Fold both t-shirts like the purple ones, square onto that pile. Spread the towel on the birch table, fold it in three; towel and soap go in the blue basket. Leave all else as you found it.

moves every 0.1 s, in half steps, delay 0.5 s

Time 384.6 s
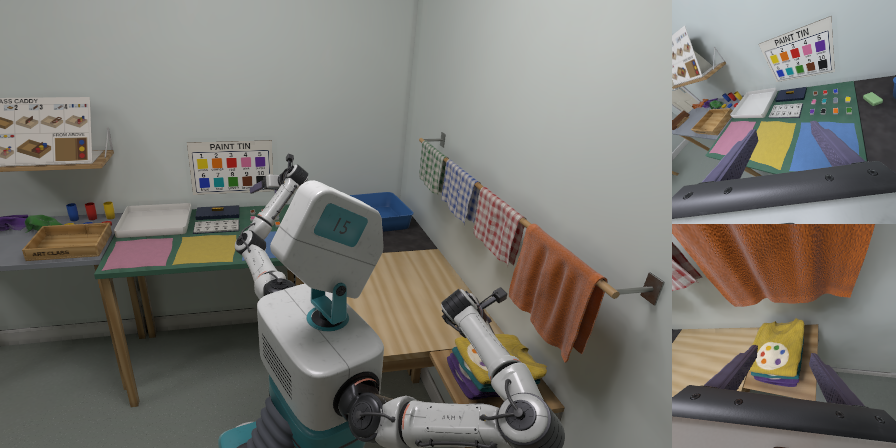C526 R607698485555571545521540411096e581657381 L432678682445551566583525550098e432691593

R503498495517504520500 L572528507487526500496
R505498493519506523500 L575530505488528502500
R508494494522506523495 L581532502488530502497
R508494494522506523500 L585532498487530500500
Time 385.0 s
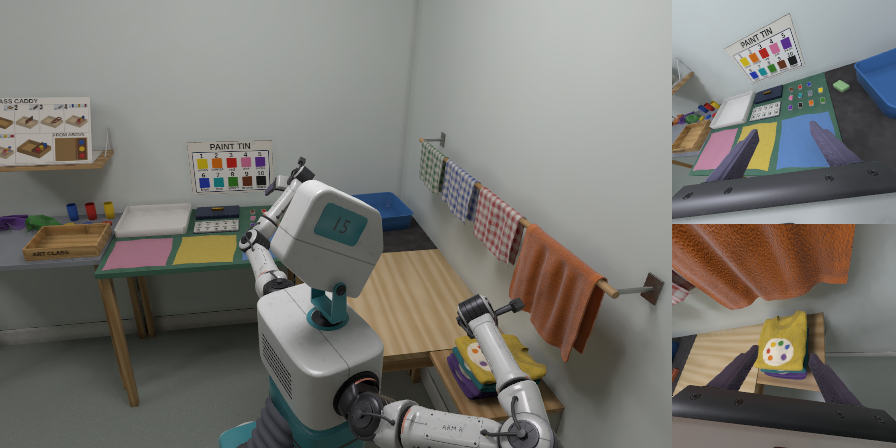C526 R608699485545573552511553416093e581662376 L448683686458557571591530530094e435690594

R508494491519506523497 L585532496487530500500
R508492491519506523500 L586532493487532500500
R509492489521506522500 L585532488490532501496
R511492488520506520500 L584530484490530501500
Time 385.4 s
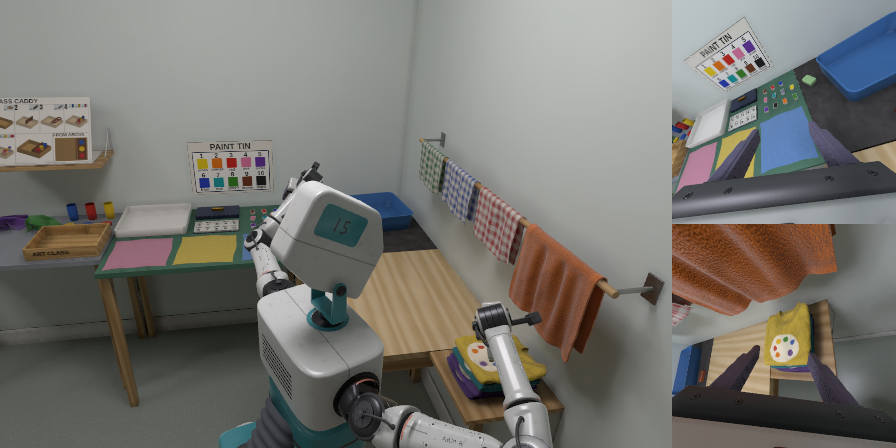C526 R609699484535572560498565424088e580669370 L464690688473563573594533507090e439691596

R509490489520506520495 L582530482489530499500
R509490489520506520500 L583530480489532499500
R511492488521506522497 L581530475489530499495e517500501
R511492485521506522500 L582530473490530498500
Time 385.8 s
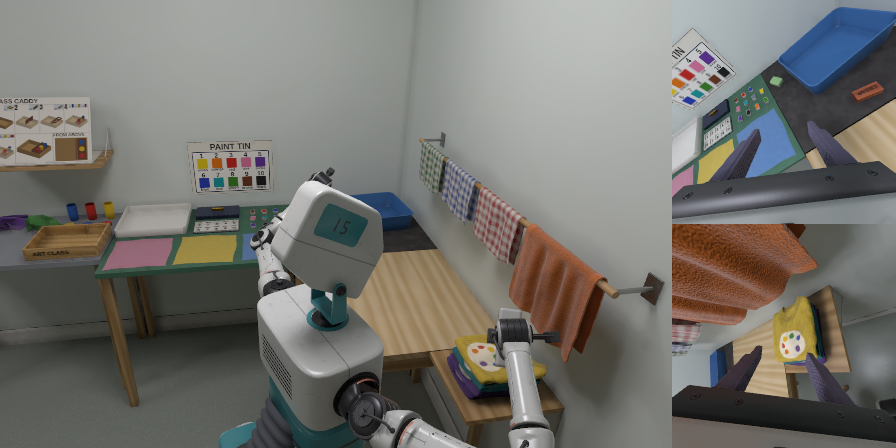C526 R610698482526566570483575436080e578676365 L483697687489570571593533482087e444691597

R508494485519506523497 L582528470490530498500
R505494488518506521500 L585530464490532498500
R504496489517504523500 L590530458489534496495
R501500492516502525500 L586528456489534496500
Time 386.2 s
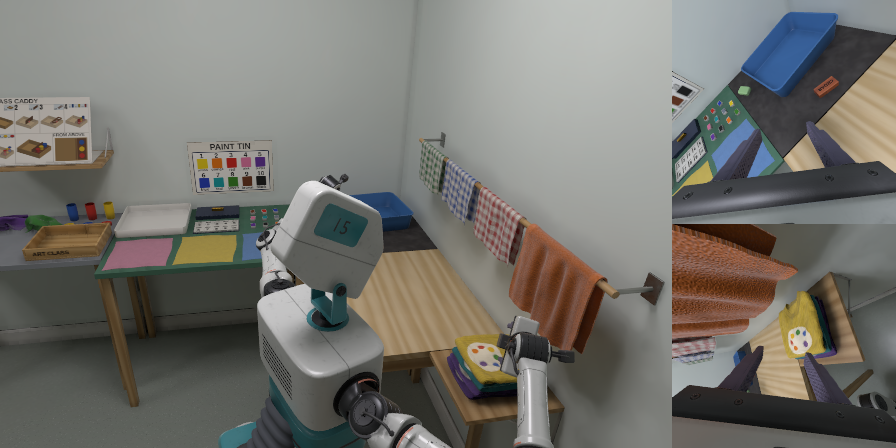C526 R613696479519558579468580449075e575682360 L502704683505575566585531458083e448692598

R496502493516502525495 L579526457490532495500
R495502494516502525500 L579524451490532495500
R493500495516500528497 L581524444489532493496
R496500495515500527500 L583524440489532493500
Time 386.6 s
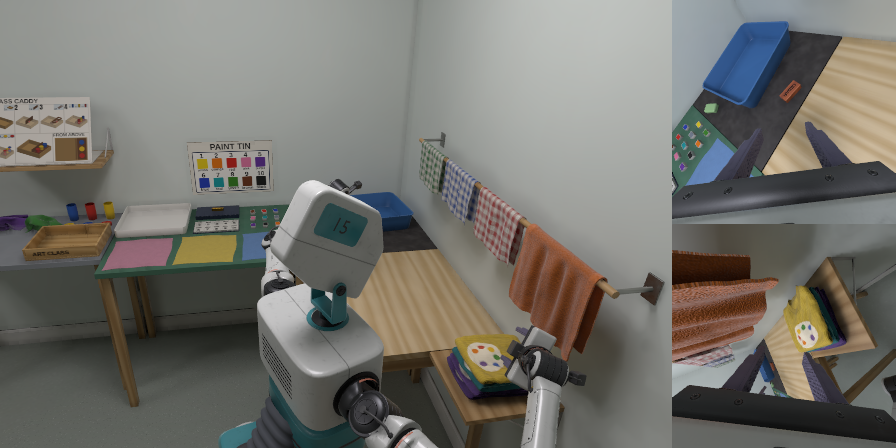C526 R615694476514549586452580463069e571687356 L520711675520580557573526437078e453693599

R498498494515502524500 L579522438491532492497e523504502
R499498493516502525500 L570518440491530492500
R501496492516502525495 L566514441491530492500
R503494492516502525500 L566516439491530492500
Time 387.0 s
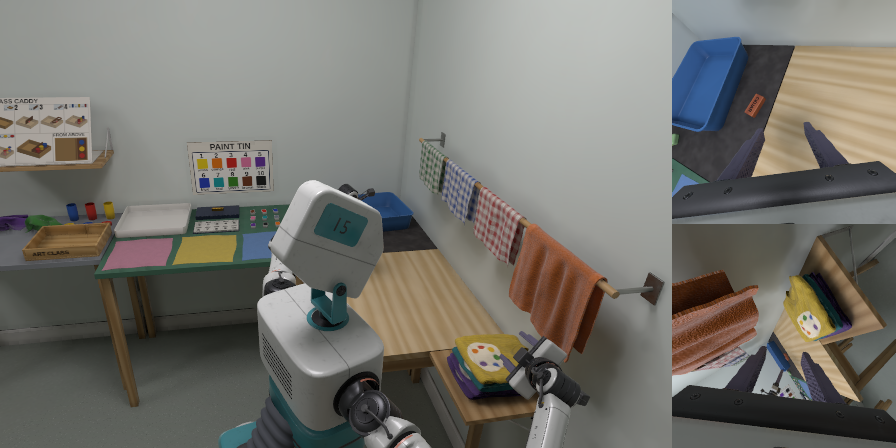C526 R614694474507539592437573474064e568691354 L538716665535583543556519419073e459695599

R506494492518504524500 L568514432491530489496
R509496489518504524500 L567510427490530488500
R511494488515504524495 L564508424488530489497
R511494488514506522500 L566506420488530486500
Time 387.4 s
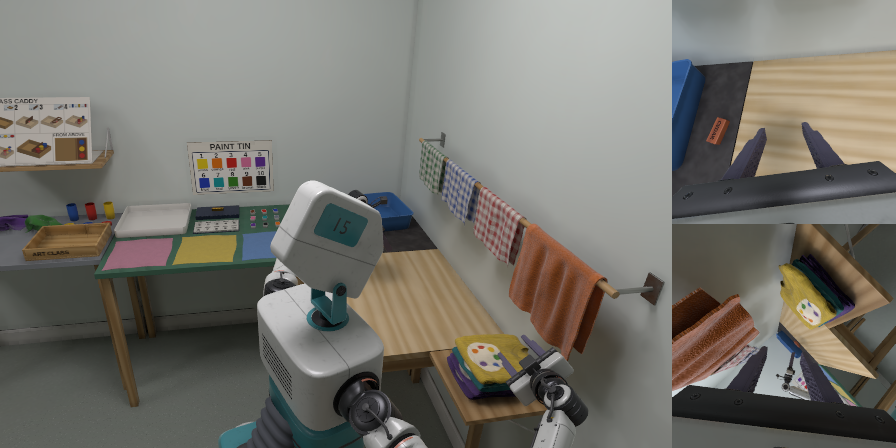C526 R613694473501528596423561483061e566693353 L556721652548584527535510407066e464697600

R511496488515506521500 L565504416488530486500
R515494487515506521500 L558502417488528486500e526516494
R518496484515506521495 L553500421488526486496e523514493
R518496484515506521500 L549496424490526485500e525516492
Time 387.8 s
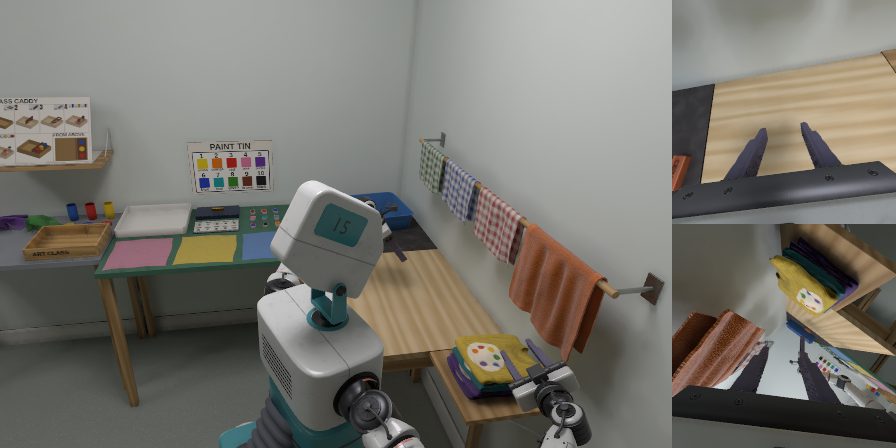C526 R615693471499515599412547492056e564695351 L570724637558581508513501401062e470700599

R521498485515508521500e492512497 L547494423489524483500e526520491
R521498485515508521500e492514497 L546492419486524483500e528520489
R523498483514508520496 L546488416486524483495
R523502483513508518500 L540486421486522483500
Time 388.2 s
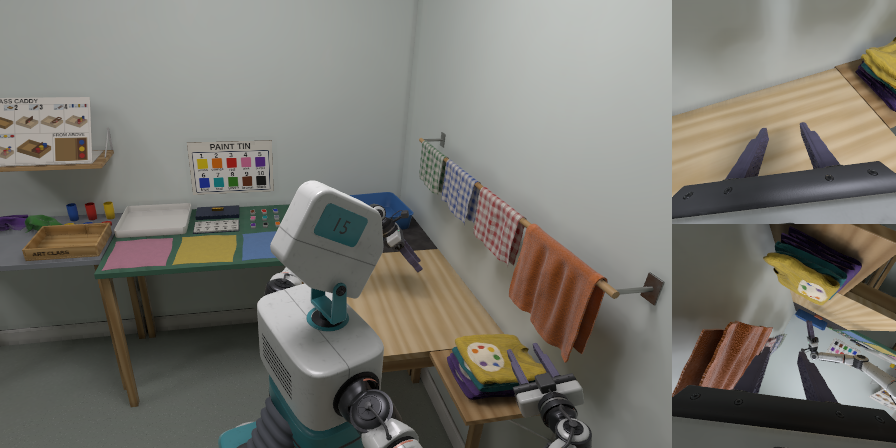C526 R618691468502504600405532501051e562696350 L584725618565575488490492401059e477704598

R521502485513508518500 L537484426486520483500
R523504483514508520500 L536482425486520480500
R524506482514508520496 L535478423486520480496
R524506482513508518500 L530478427484518482500
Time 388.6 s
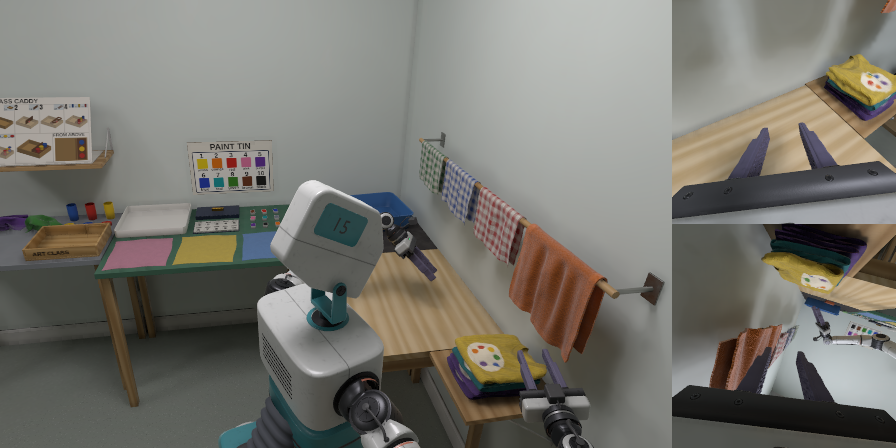C526 R622691465508493599402515509046e560699349 L595724601569565468470485406055e483708596

R523506483511508517500 L528476434484516482500
R524508485511508517500 L526476435484514482500
R524510485511508517496e496496498 L527472433483514483497e526518481
R521510485510508515500e496496498 L527470433482512481500e524520479
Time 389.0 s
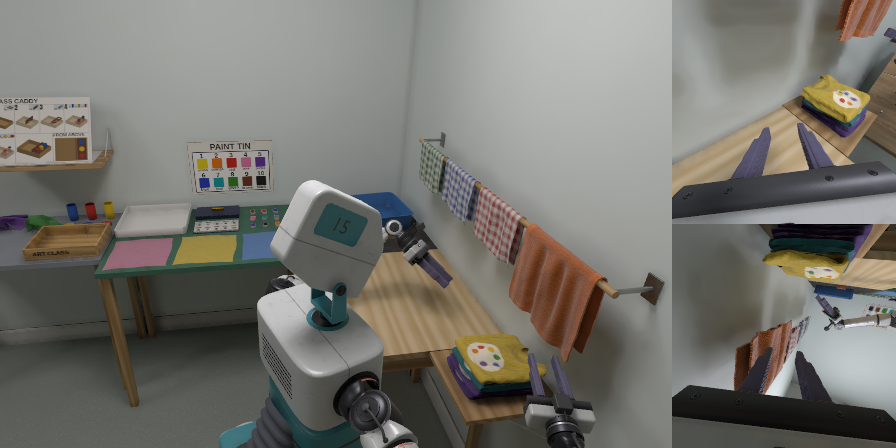C526 R627691461515484598401500515042e558700348 L603720584570551450453481414050e490713592

R518510487509508513500e496500498 L525470437482512481500e523524475
R512506492 L523470441482510481500
R503504497500502503500 L521468445480508483496
L518468450481506484500
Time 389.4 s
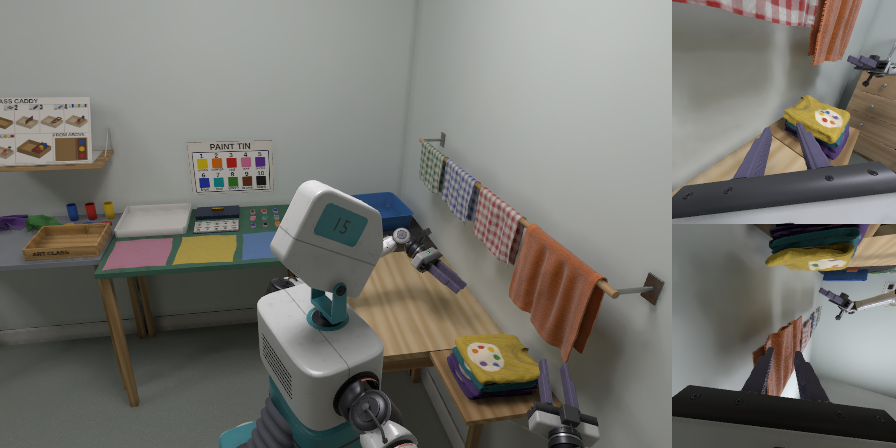C526 R632693457524478595403485521038e557701348 L610715568569535437440479423046e496718588

R498498501500500500500 L516472457483506486500
R500500500 L517472459481504484500
L519470458480504486497
L519470460480502486500
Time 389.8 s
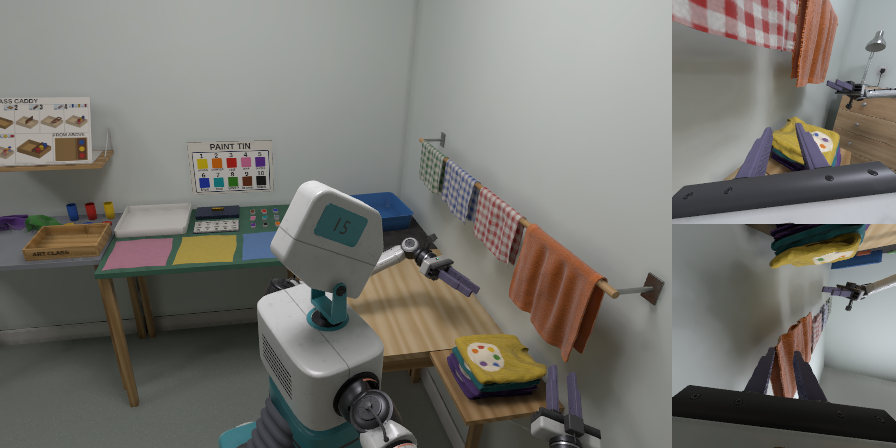C526 R636695455531475592406475524034e557700348 L615709554566516427430477432043e502723583

R500500500 L520470465481500487500
L517476467481500490500
L516478473482500491500
L511488485489500493500
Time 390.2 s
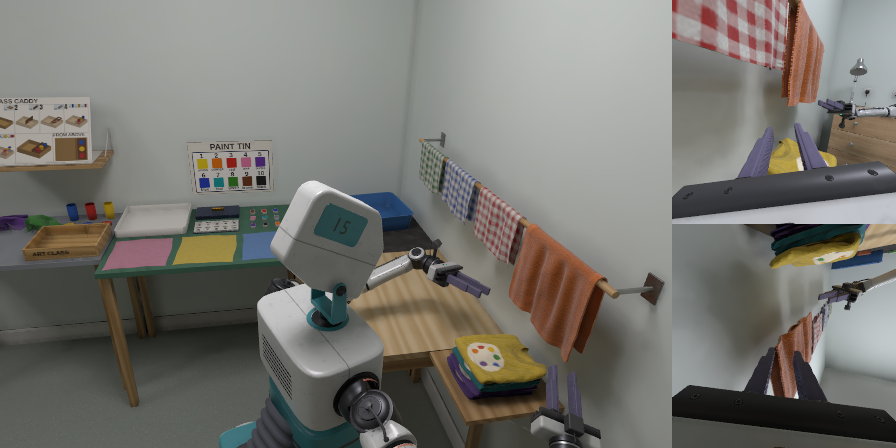C526 R636695455531475592407474524034e556700347 L619702544564497423425477438039e507728576

hold
hold
hold
L499500498
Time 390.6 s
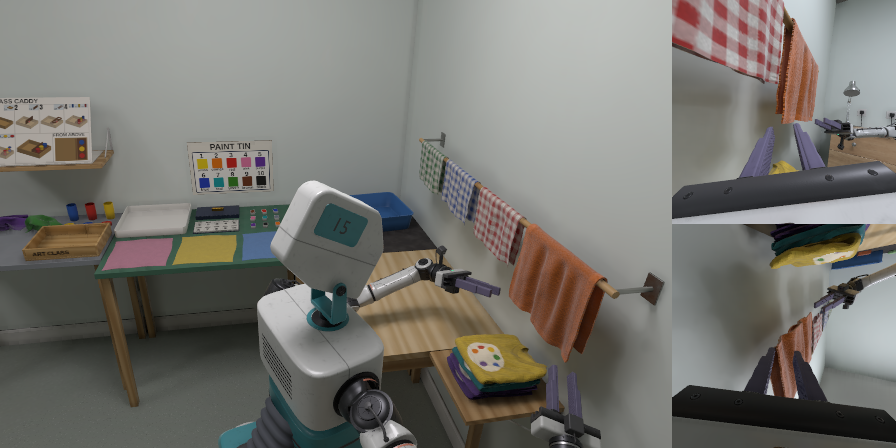C526 R636695455531475592407474525034e556701347 L623695535562480424422475443036e512732569

hold
R504500505 L503498497
R510498512 L509498492
R515496521 L514496486
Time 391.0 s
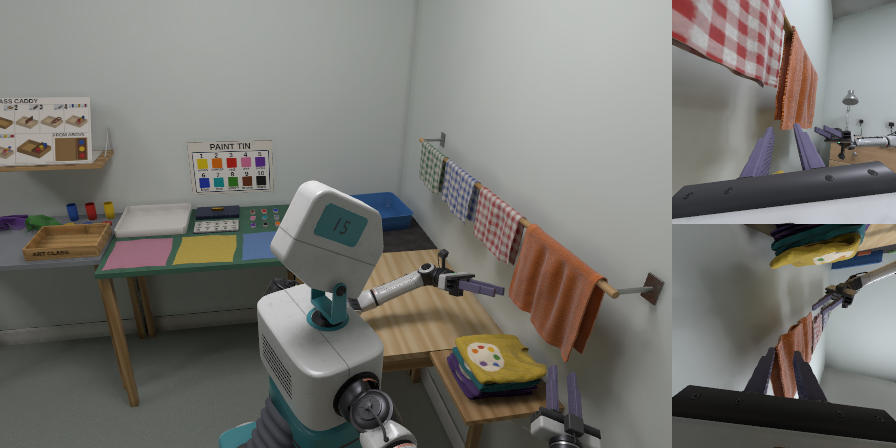C526 R636695455531475592407474524034e556701347 L624694534561475425421474444036e514733566

R516496525 L516494481e510490497
R517496530 L517494480
R517494533 L519492479
R513492534 L517494477
R509492532 L515494477
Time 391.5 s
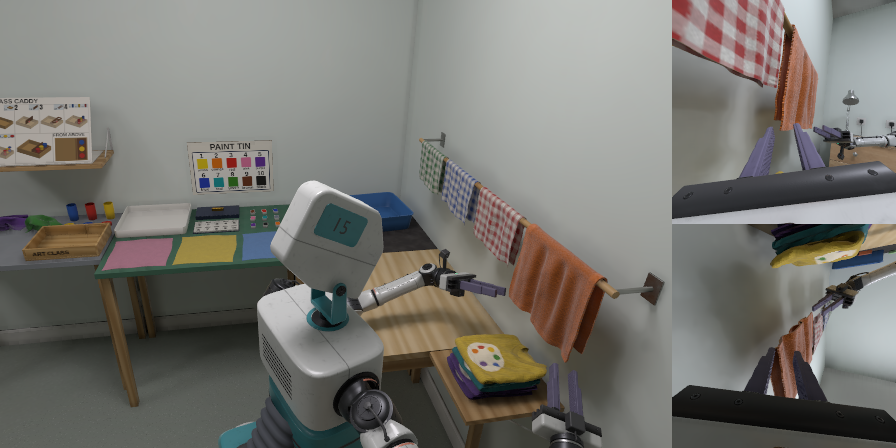C526 R638694457531475592406474524034e558700348 L626694532561475425421474444036e514733566

R509492529 L513492481
R506494526 L511492482
R503496519 L507496486
hold
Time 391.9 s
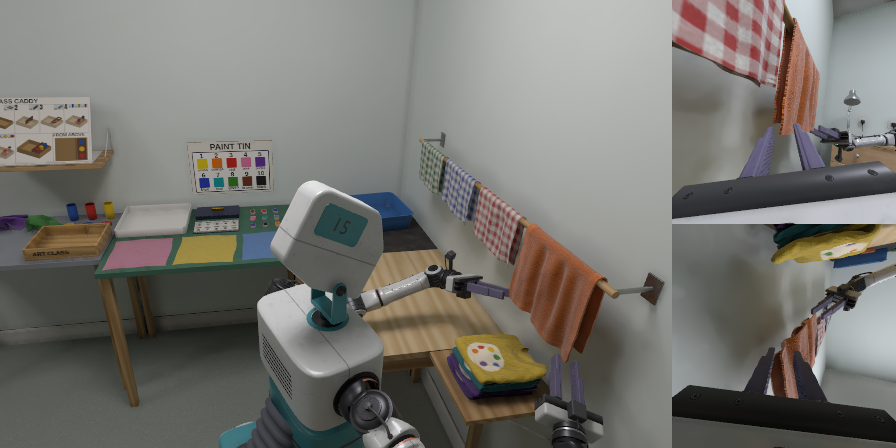C526 R641693463531475592406474524034e565696352 L629692527561475425421474444036e517731564

hold
hold
hold
hold
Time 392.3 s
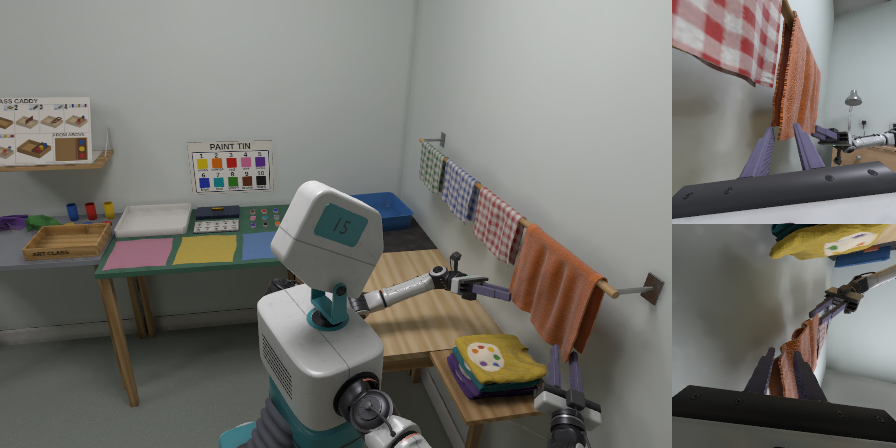C526 R643692470531475592406474524034e570693355 L632691523561475425421474444036e520729561

hold
hold
hold
hold
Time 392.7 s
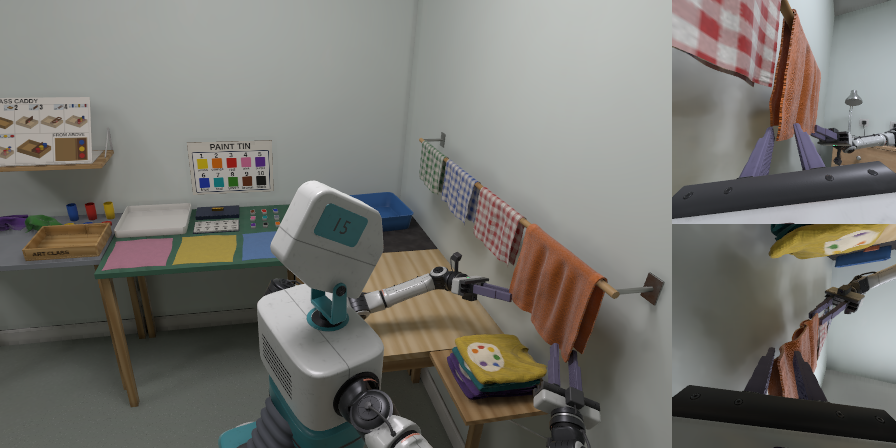C526 R643691470531475592407474525034e570693356 L632691523561475425421474444036e520730561

R500500500500500500497
hold
hold
R500500500500500500497
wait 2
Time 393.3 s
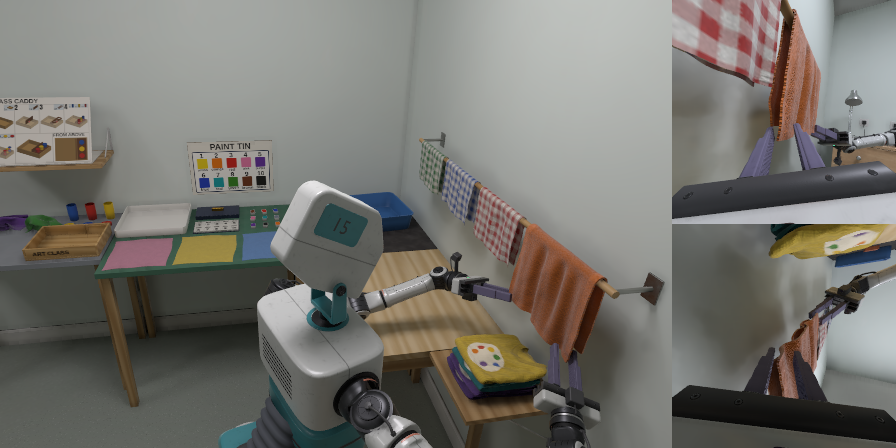C526 R643691470531475592407474524034e570693356 L632691523561475425421474444036e520730561

R500500500500500500497
hold
R500500500500500500497
hold
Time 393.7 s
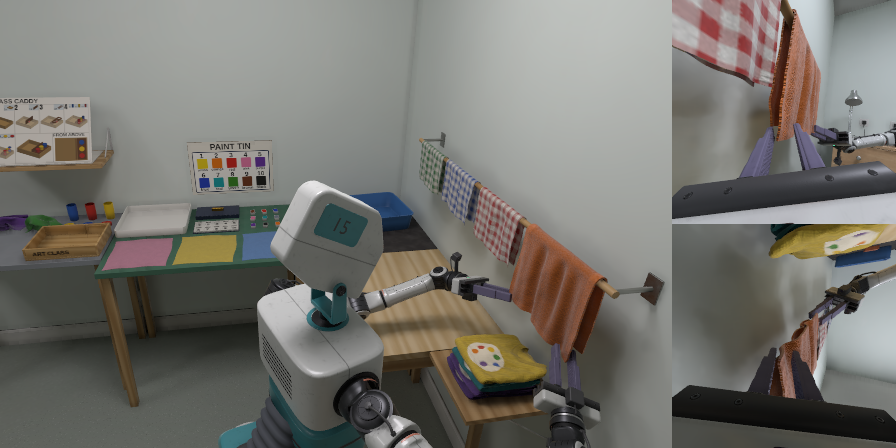C526 R643691470531475592407474524028e570693356 L632691523561475425421474444036e520730561

R500500500500500500497
hold
R500500500500500500497
hold
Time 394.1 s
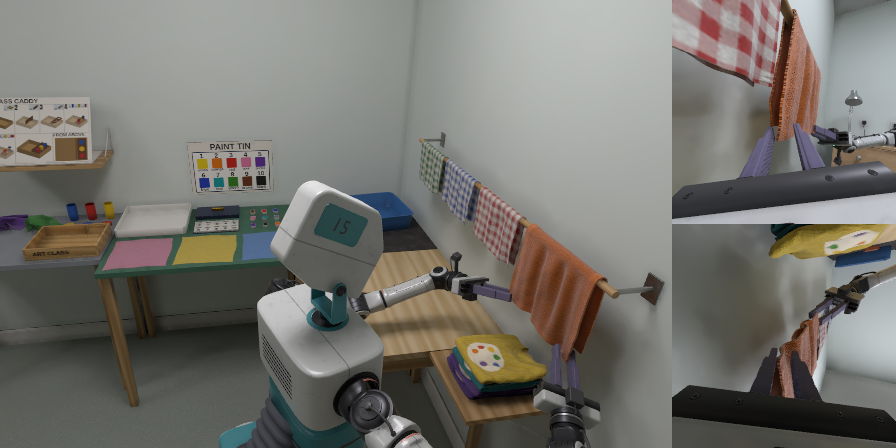C526 R643691470531475592407474524022e570693356 L632691523561475425421474444036e520730561

R500500500500500500497
hold
R500500500500500500497
hold
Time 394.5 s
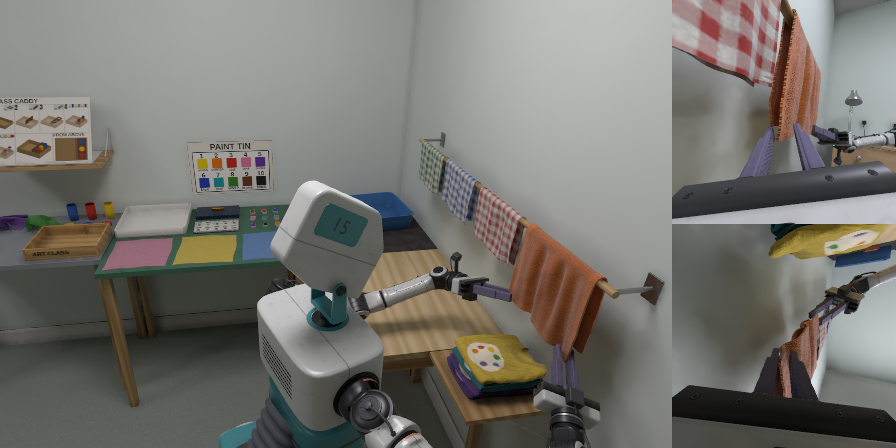C526 R643691470531475592407474525016e570693356 L632691523561475425421474444036e520730561

hold
hold
R500500500500500500497
hold
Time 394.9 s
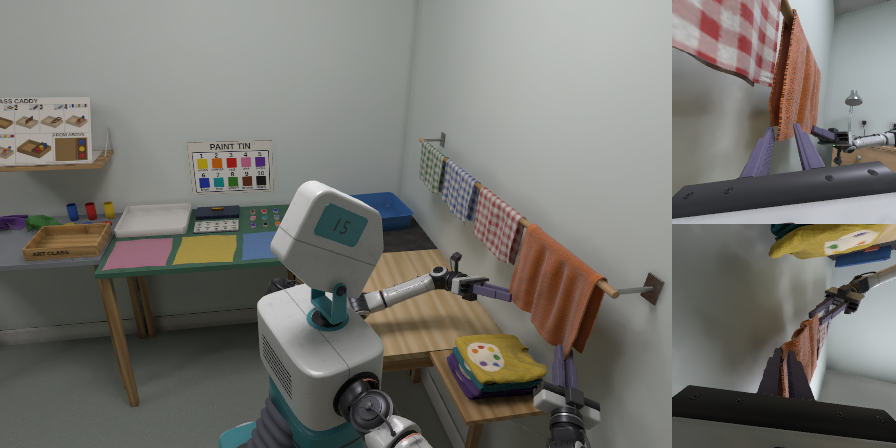C526 R643691470531475592407474524010e570693356 L632691523561475425421474444036e520730561

hold
hold
hold
hold
hold
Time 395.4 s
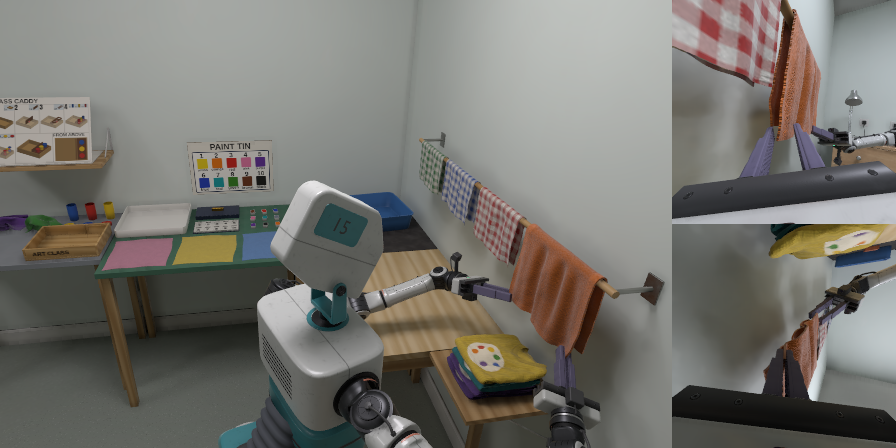C526 R643691470531475592407474524005e570693356 L632691523561475425421474444036e520730561

hold
hold
L500500500500500500490
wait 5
L499500498500500500490
L500500497500500500490
L503500497500500500494
L503498497
L503498497500500500494
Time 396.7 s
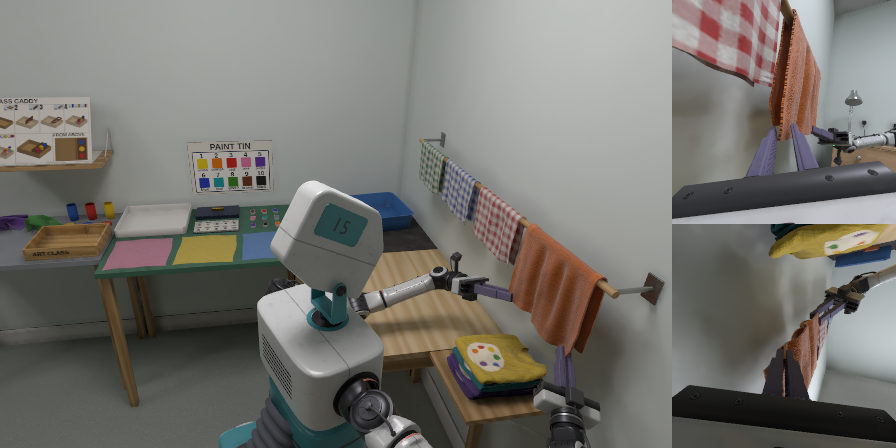C526 R643691470531475592407474524005e570693356 L632691523561475425421474444026e520730561

hold
L500500500500500500495
L500500500500500500495
hold
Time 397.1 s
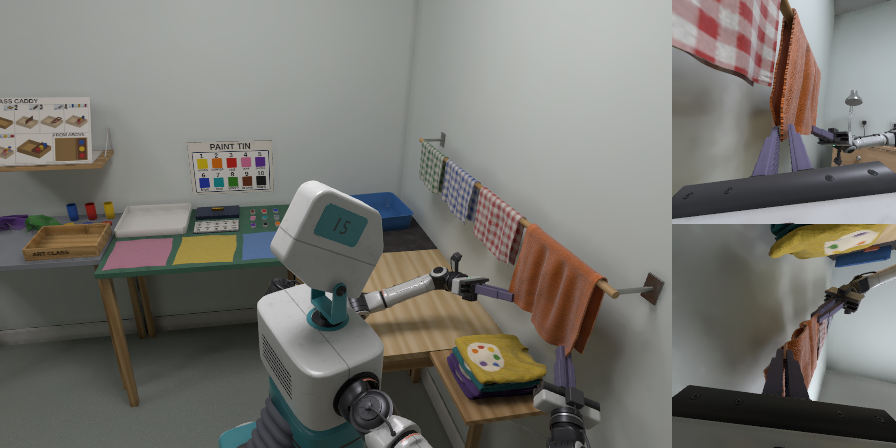C526 R643691470531475592407474525005e570693356 L632691522561475425421474444016e520730561

hold
hold
hold
hold
